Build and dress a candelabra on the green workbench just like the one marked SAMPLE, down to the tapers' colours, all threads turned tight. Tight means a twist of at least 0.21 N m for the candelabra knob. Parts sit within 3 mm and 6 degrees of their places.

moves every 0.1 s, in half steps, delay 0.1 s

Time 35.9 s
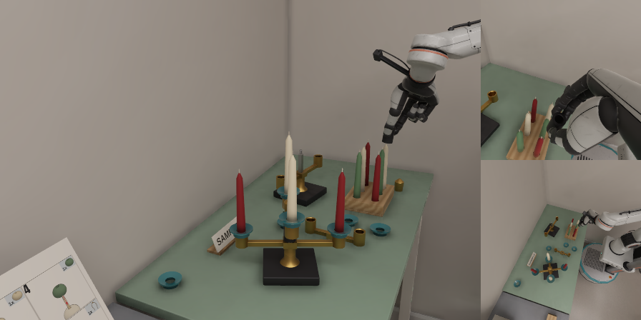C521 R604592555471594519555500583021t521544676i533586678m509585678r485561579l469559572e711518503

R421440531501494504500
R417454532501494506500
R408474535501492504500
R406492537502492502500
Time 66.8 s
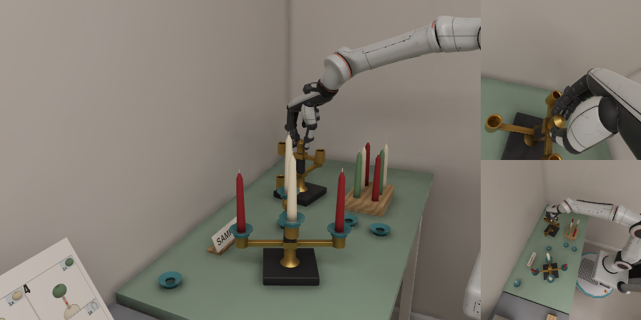C521 R545612585497600500448498585020t520546676i534586679m509588678r486561580l469559572e642525490

R499496494500552498500
R499496494500550498500t503511497i498490497m500493497
R501494494500528498500t501503499i500497499m500498499
R501494494500504498500t500499500i500501500m500501500
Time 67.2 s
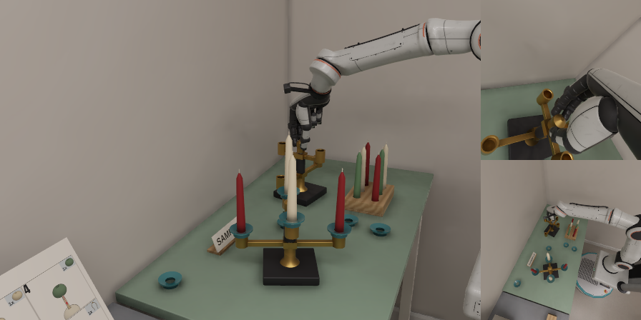C521 R545612585497600501482499598020t520545676i534586679m509588678r486561580l469559572e637527490

R501492496498478498500i500501500m500501500
R500492498496460497500t500498500i499501500m500501500
R500492500496450497500t500497500i500501499m500501499
R502494500496448497500t500494500i499505499m500504499r500499502l500499502
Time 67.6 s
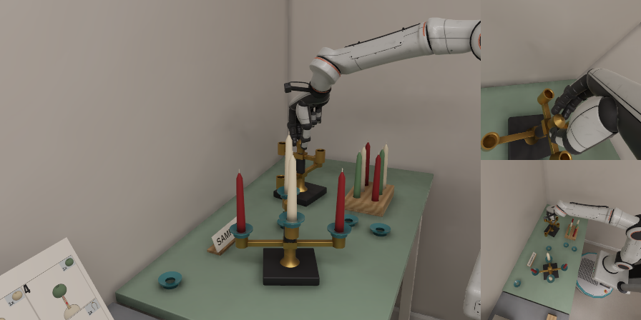C521 R545612584499600500471500596024t520544676i534589679m509591679r486561580l469559572e638527490

R502494500496448499500t501496500i499507499r500496505l500498505
R502492502496448499500i500504500m501503500r500497509l501496506
R500494502496446499500m500499500r500499506l501498507
R500496502494446499500i500499500r500500503
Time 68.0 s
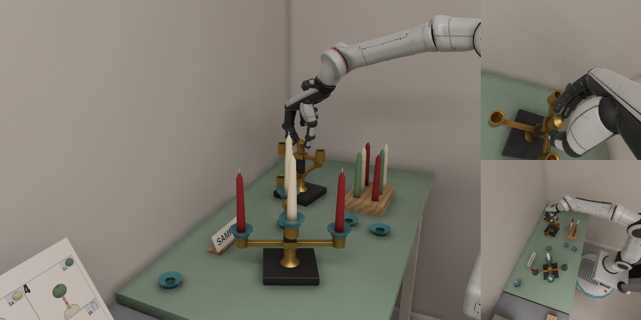C521 R545611584503600498437504577034t521539676i534595678m509595678r486557585l469557577e641526493

R502498502494446499500t500500501i500499500r500500503l500501504
R502498500496444497500r500499504l501500503
R500498500497438495500r500500503
R498498500497436495500r500500503l501499502
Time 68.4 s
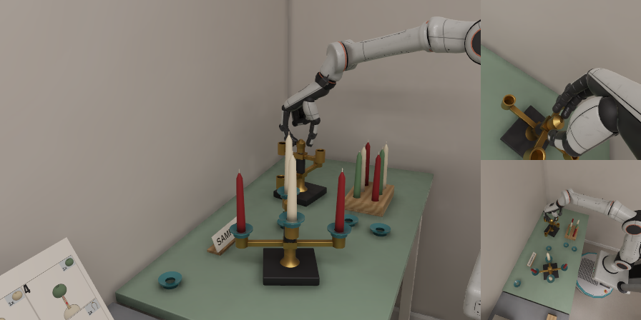C521 R545610584507600497411507545033t521539677i534594678m509594678r486557591l469556583e639529499

R498500498497432495500
R500500498497424493500
R498500498499420494500
R500502498499418492500
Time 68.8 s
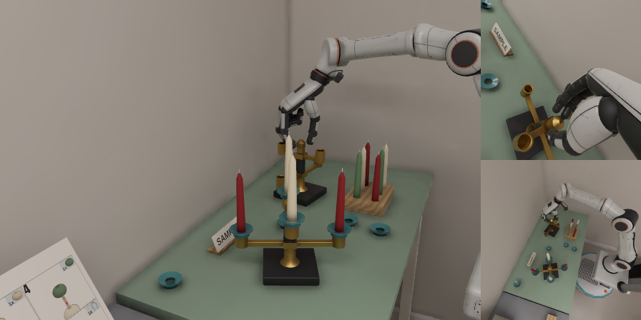C521 R544610585512599502401512494033t521539677i534594678m509594678r486557594l470555585e633538510

R501502496499420492500
R501506494499428492500
R501508494501444494500t500503499i500497499m500499500
R501508494501466496500t500506499i500494499m500496500
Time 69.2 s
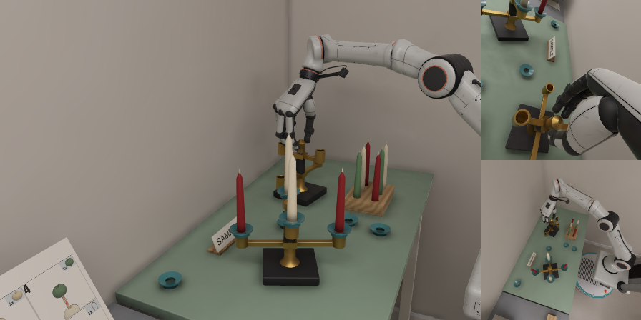C521 R544611585513598512421517441033t521539677i534594678m509594678r486557594l470555585e624554521

R503506496t500505500m500495500
Rt500499500i500496500m500495500
Ri500497501m500495500
Ri500501500m500495500
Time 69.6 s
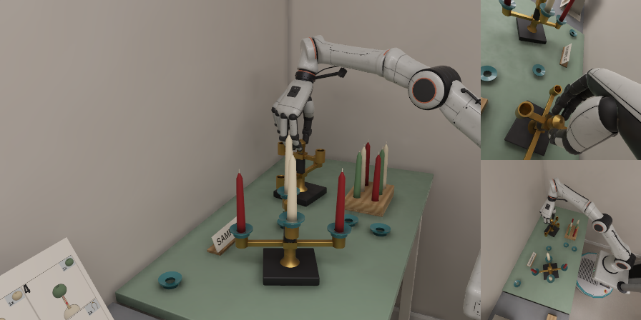C521 R544612585512598514431519430025t521542677i534588678m509589678r486557594l470555585e620559524

Rm500495500
Rt501506499i499497499m500499499r500500499l500500499
R502498500500518500500t501511498i499494499m500498498r500500496l501500496
R502500500500540500500t501513497i499493499m500497498r500500496
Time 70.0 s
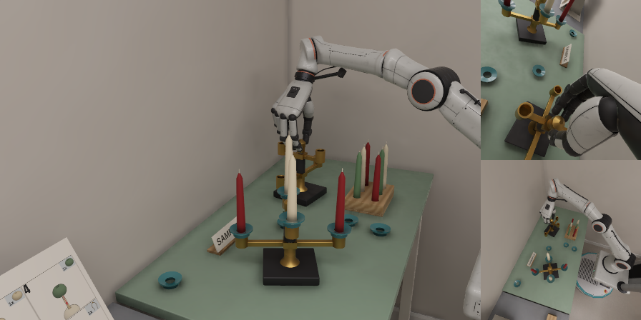C521 R544612584512598514431519430025t521540677i534588678m509585678r486557593l470555585e620560524

R500498500500560500500t502513497m500495498r500500496l501501496
R500498500500574502500t503514496i499493498m500493497r500500496l501501496
R502498500502578502500t504516496i499493498r500501496
R502498500502580502500t504518496i499492498m500492497r500501496l500501497
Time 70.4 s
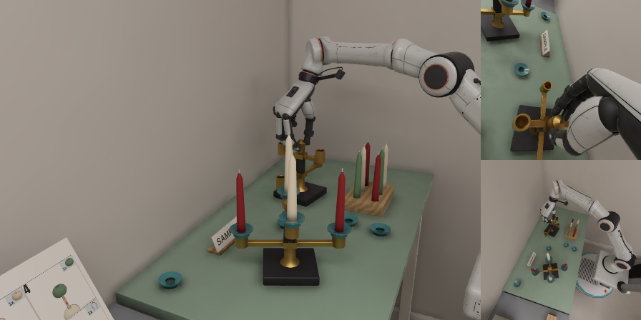C521 R544613585518598506409519463022t519542676i534586678m509586677r486557588l470556579e626548518

R502498500502580502500r500501496l500501497
R502498498504578503500t504517495i498491497r499501496l500501497
R502498498504574501500r499501497l500501497
R503500496502570500500
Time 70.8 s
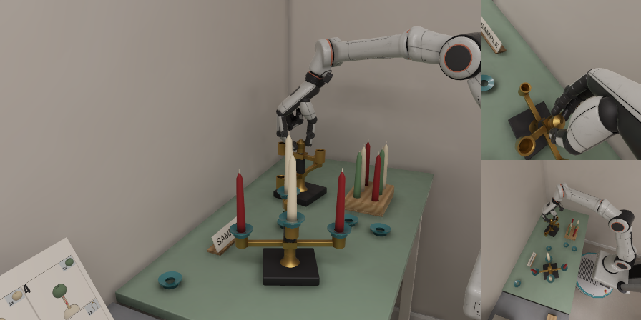C521 R544612585518598495404519521021t520543676i534586678m509586678r486558583l470557575e632537508

R503498496502570500500t504516495m499491496r500502498l500501498
R505498497502570500500
R503498496502570498500
R503498494502570498500t504516496r499502499
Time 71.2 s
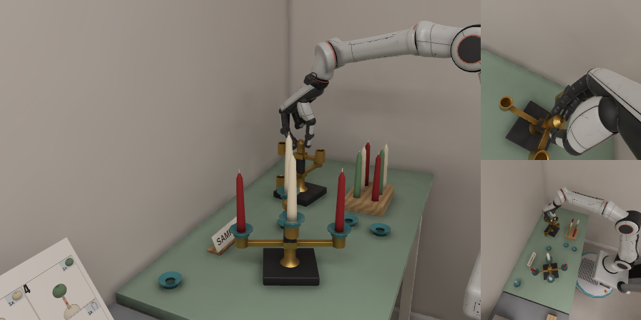C521 R544613585513598486428519567021t520544676i534586678m509586677r486560580l469559573e635533501

R503498494502572498500
R503498494500576498500
R503498494500584498500
R503498494498590498500
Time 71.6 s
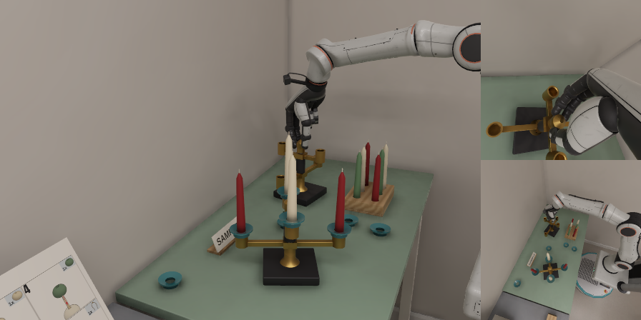C521 R545613585503598482473519594021t520544676i534587678m509587677r485561579l469559572e633532498

R503498494499594496500
R503498492499600496500
R503498492498598498500
R501498492498596498500
